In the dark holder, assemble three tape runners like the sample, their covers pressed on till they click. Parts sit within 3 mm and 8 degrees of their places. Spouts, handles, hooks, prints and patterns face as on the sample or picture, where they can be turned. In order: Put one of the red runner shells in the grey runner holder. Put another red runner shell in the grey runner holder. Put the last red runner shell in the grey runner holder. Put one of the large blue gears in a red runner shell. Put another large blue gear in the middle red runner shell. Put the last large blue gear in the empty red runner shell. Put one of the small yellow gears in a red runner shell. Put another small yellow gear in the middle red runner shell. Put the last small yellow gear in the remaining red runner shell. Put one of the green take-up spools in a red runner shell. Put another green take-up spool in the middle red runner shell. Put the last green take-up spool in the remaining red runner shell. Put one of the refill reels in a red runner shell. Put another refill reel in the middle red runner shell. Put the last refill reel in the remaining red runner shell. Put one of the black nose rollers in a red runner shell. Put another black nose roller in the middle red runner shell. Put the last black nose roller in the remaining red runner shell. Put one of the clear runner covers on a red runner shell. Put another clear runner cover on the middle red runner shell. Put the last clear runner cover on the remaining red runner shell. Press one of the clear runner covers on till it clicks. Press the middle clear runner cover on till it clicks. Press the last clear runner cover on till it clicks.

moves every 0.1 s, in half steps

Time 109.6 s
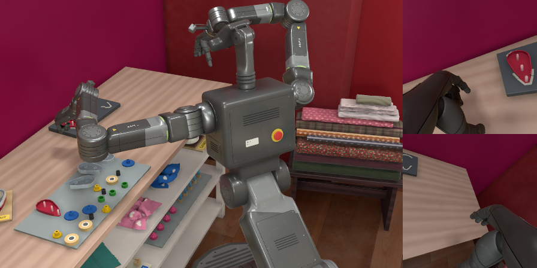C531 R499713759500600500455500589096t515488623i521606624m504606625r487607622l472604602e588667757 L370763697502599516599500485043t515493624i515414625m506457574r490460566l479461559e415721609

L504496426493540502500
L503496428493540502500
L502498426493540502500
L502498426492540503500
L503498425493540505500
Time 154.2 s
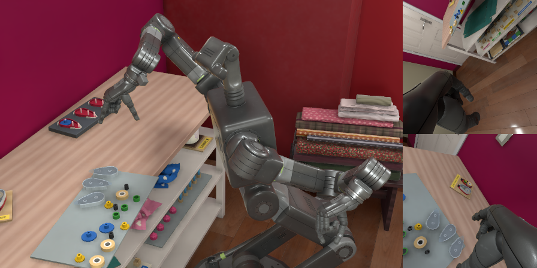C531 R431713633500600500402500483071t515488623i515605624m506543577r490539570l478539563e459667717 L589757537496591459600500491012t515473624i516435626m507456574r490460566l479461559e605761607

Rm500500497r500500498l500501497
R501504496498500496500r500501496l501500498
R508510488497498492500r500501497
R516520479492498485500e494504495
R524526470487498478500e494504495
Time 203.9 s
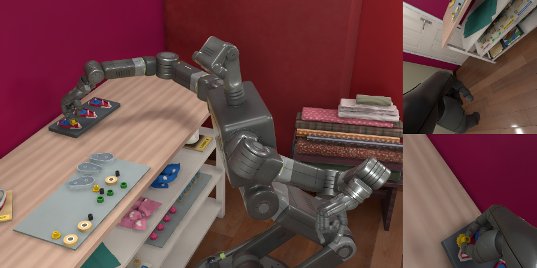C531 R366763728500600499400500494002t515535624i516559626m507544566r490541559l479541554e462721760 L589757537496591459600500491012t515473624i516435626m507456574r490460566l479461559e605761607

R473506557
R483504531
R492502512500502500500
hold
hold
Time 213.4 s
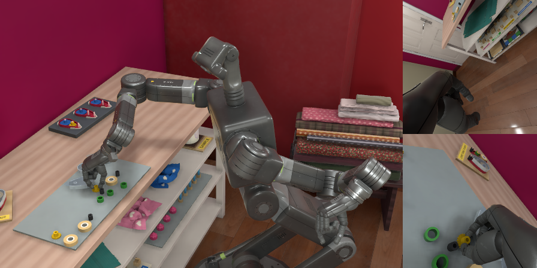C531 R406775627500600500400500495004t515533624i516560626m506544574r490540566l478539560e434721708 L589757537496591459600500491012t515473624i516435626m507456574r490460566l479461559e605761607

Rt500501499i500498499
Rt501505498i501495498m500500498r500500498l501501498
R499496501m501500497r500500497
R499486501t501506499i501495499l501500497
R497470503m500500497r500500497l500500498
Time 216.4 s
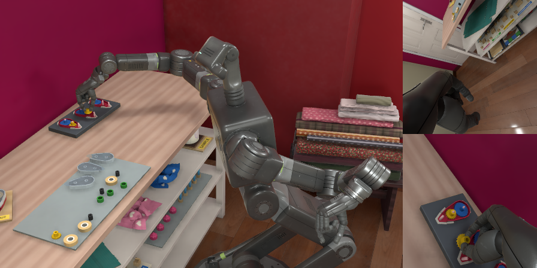C531 R376763751500600500400500496002t515534624i516559626m507544567r490541559l478541554e476722770 L589757537496591459600500491012t515473624i516435626m507456574r490460566l479461559e605761607

R482506559
R489504533
R494502513
hold
hold
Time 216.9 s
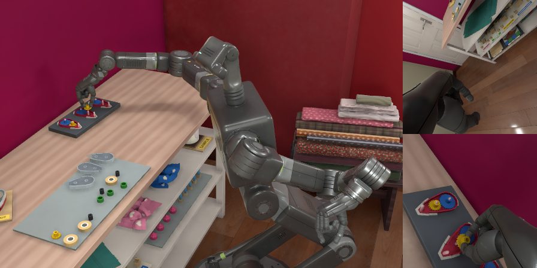C531 R374764760500600500400500496002t515534624i516559626m507544567r490541559l478541554e475722770 L589757537496591459600500491012t515473624i516435626m507456574r490460566l479461559e605761607

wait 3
R500498494
hold
R498498496
hold
hold
R499502499
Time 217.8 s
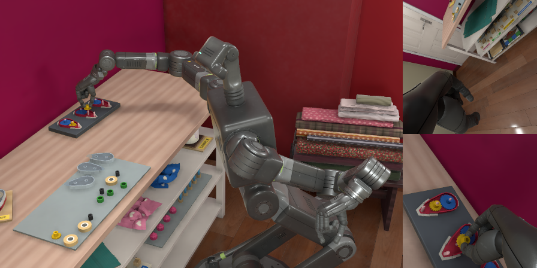C531 R374764759500600500400500496002t515534624i516559626m507544567r490541559l478541554e475722770 L589757537496591459600500491012t515473624i516435626m507456574r490460566l479461559e605761607

R499506499
R499508499
R499510499
R499510499
R499510499
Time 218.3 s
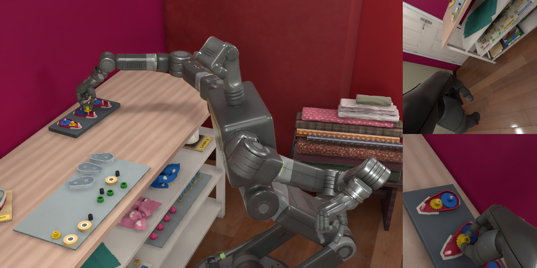C531 R374767760500600500400500496002t515534624i516559626m507544567r490541559l478541554e475723770 L589757537496591459600500491012t515473624i516435626m507456574r490460566l479461559e605761607

R499512499
R499516499
R500518497
R500518497
R499514499e501496501
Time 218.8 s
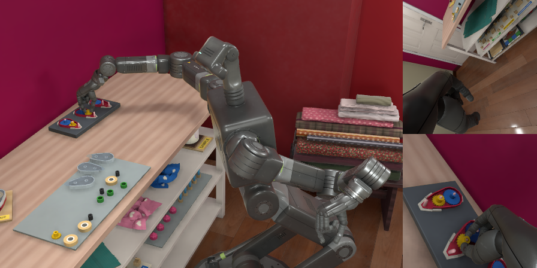C531 R374771760500600500400500496002t515534624i516559626m507544567r490541559l478541554e475724770 L589757537496591459600500491012t515473624i516435626m507456574r490460566l479461559e605761607

R499508499
R497502497
hold
hold
hold
Rt501503499i500497499
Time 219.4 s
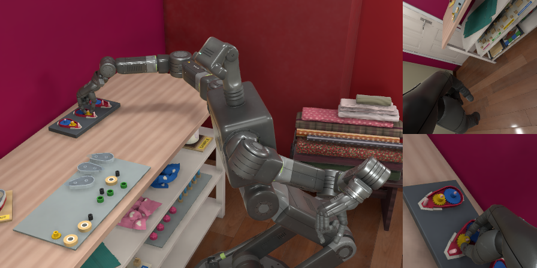C531 R374772760500600500400500496002t515534624i516559626m507544567r490541559l478541554e475723770 L589757537496591459600500491012t515473624i516435626m507456574r490460566l479461559e605761606

Rt499500500i500499500
Rt500499500i500501500
Rt500498500i500502500
Rt500498500i500503500
Rt500497500
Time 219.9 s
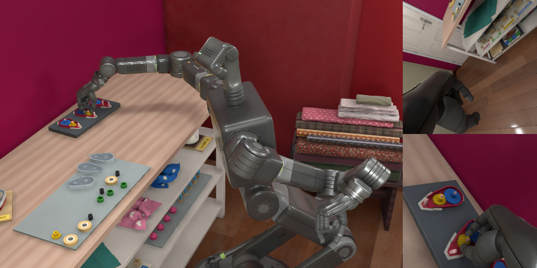C531 R374772759500600500400500496005t515532624i516561626m507544567r490541559l478541554e475723770 L589757537496591459600500491012t515473624i516435626m507456574r490460566l479461559e605761606

Rt500496500i499503500
hold
Rt500496500i500501500
hold
R500494500
R500486500
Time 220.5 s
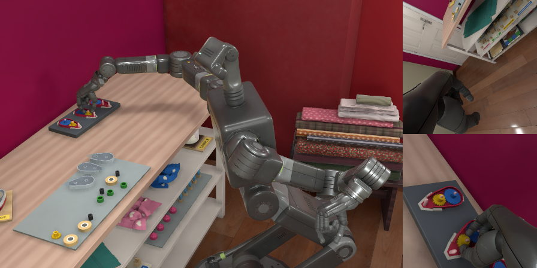C531 R374771760500600500400500496009t516529624i516563626m507544567r490541559l478541554e475723770 L589757537496591459600500491012t515473624i516435626m507456574r490460566l479461559e605761607

R500474497t499495501i499502500m500500502r500500502l500500502
R498462493t499498501m500500505l500500503
R500460479497498500500t499500500m500500505
R500468457496498499500t500502500m500500505r500500502
R502480432496498499500m500500502r500500502l500500502
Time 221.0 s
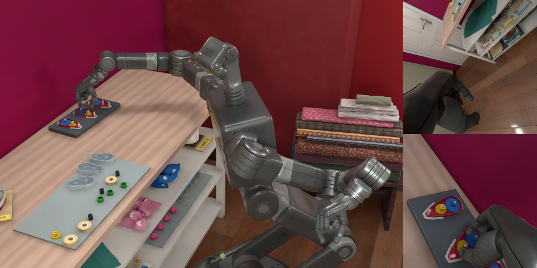C531 R374764754500600498400500495012t515527625i515566626m507544573r490541562l478540557e475722770 L589757537496591459600500491012t515473624i516435626m507456574r490460566l479461559e605761606

R502488408494498500500m499500502r500500502
R505496392493496499500r500500502
R506500385493496499500m500500501r500500502
R508500383493496499500r500500502l501499501e478494486
R506500382493498499500e472490480
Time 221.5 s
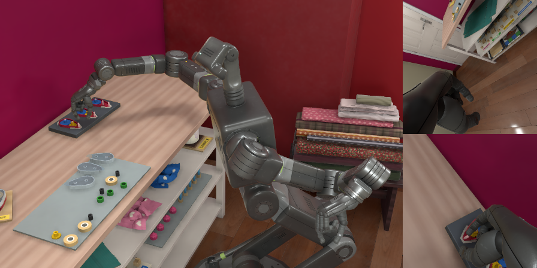C531 R376763727501600492400500492012t515528625i515566626m506543574r490541565l478540559e471722767 L589757537496591459600500491012t515473624i516435626m507456574r490460566l479461559e605761606

R506498385493498499500r500499501e469492478
R505500384493498499500l501499501e463496472
R506500385493496499500e459498468
R506500382493496499500e457498464
R508500383493496499500e457496461
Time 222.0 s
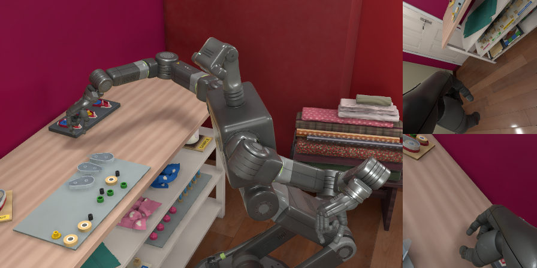C531 R378763697502599486401500490012t515528625i515566626m507543574r490540566l479539560e461720760 L589757537496591459600500491012t515473624i516435626m507456574r490460566l479461559e605762607

R506496382493498499500e455494454
R508500383493498499500e455498451
R505500384493498499500e453498445
R505502384493496499500e454498440
R505500384493496499500e455496436
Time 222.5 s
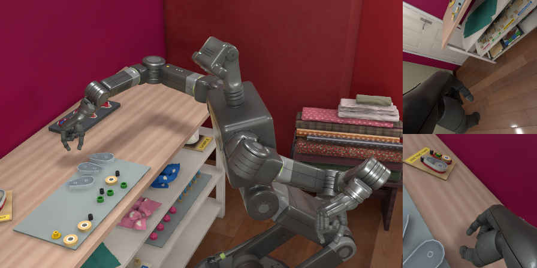C531 R379763667503598480401500487012t515528625i515566626m507543574r490540566l479539560e449719747 L589757537496591459600500491012t515473624i516435626m507456574r490460566l479461559e605761607

R506500385493496499500
R506500385493498499500
R506498385493498499500
R506500385493498499500e466498418
R506500385493498499500e470498414
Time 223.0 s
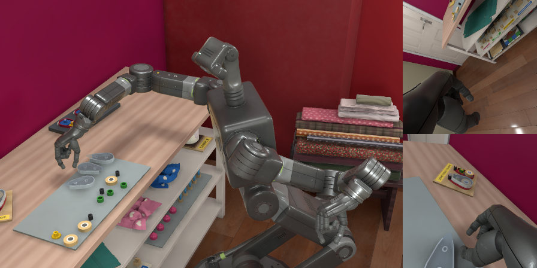C531 R381763638504597474401500485012t515528625i515566626m507543574r490540566l479539560e439719728 L589757537496591459600500491012t515473624i516435626m507456574r490460566l479461559e605761607

R506500385493496499500e474500412
R506502385493496499500e478504408
R505500386493498499500e484504407
R506500385493498499500e489504404
R506500385493498499500e495506401
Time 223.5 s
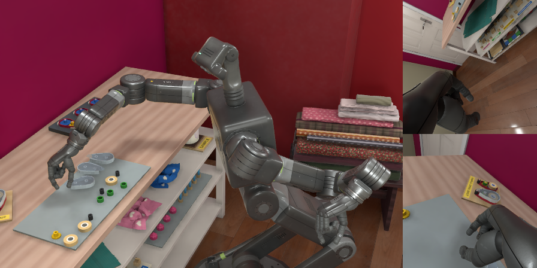C531 R383763608507595469402501482012t515528625i515566626m507543574r490540566l479539560e433720704 L589757537496591459600500491012t515473624i516435626m507456574r490460566l479461559e605761607

R506500385493496502500e502506399
R506500385492498500500e509508398
R507504388493498499500e515510393
R505512389493498499500e524514392
R504516399493496499500e528516399
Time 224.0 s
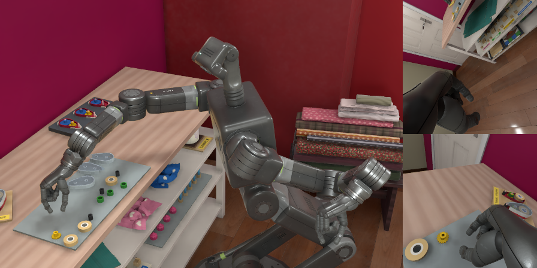C531 R385764579508593464402501480012t515528625i515566626m507543574r490540566l479539560e436722677 L589757537496591459600500491012t515473624i516435626m507456574r490460566l479461559e605761607

R504518415493498499500e532518413
R501516442494498500500e526516438
R501514466e519512464
R498508487496500502500e508506485
hold
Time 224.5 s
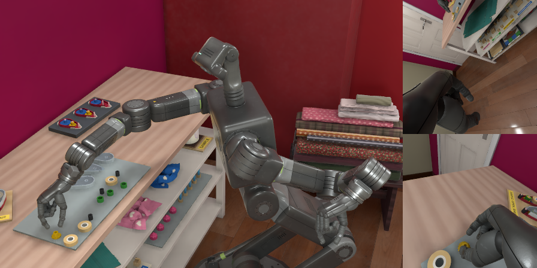C531 R386768567509591460402500478012t515528625i515566626m507543574r490540566l479539560e441726663 L589757537496591459600500491012t515473624i516435626m507456574r490460566l479461559e605761607

R499500501
hold
R499500501
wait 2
R499500504
R497500506
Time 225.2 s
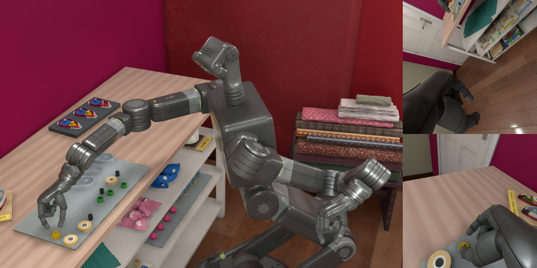C531 R386768567509591460402500478012t515528625i515566626m507543574r490540566l479539560e441726663 L589757537496591459600500491012t515473624i516435626m507456574r490460566l479461559e605761607

R497500506
hold
hold
R499506501
R499514501
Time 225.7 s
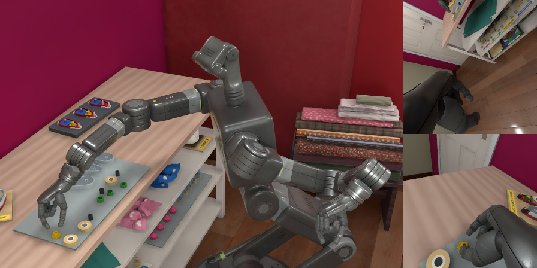C531 R386769568508591460402500478012t515528625i515566626m507543574r490540566l479539560e441726664 L589757537496591459600500491012t515473624i516435626m507456574r490460566l479461559e605761607

R499522501
R499524501
R499524501
R499520501
R499514501
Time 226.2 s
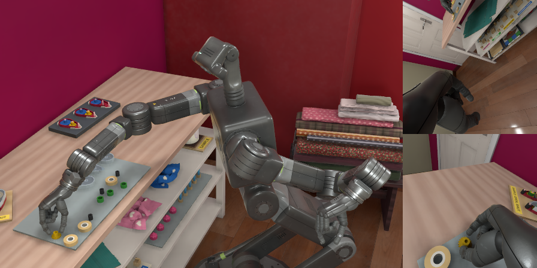C531 R386774568509591460402500478012t515528625i515566626m507543574r490540566l479539560e441729663 L589757537496591459600500491012t515473624i516435626m507456574r490460566l479461559e605761607

R499508501
R499504501
hold
hold
Rt500506500i501493500
hold
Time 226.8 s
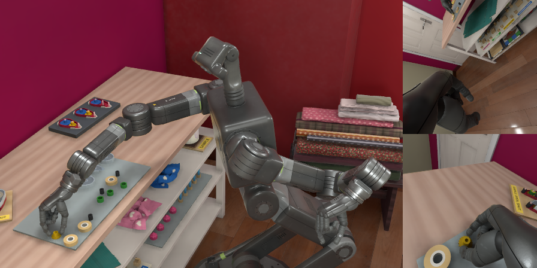C531 R386775568509591460402500479010t515529625i515564626m507543574r490540566l479539560e441730663 L589757537496591459600500491012t515473624i516435626m507456574r490460566l479461559e605761607

Rt500506500i501493500
Rt500505500i501493500
Rt500502499i500496499
Rt501506498i501493497m500500498r500501498l500501498
R497494503m500500497r500500497l500500497
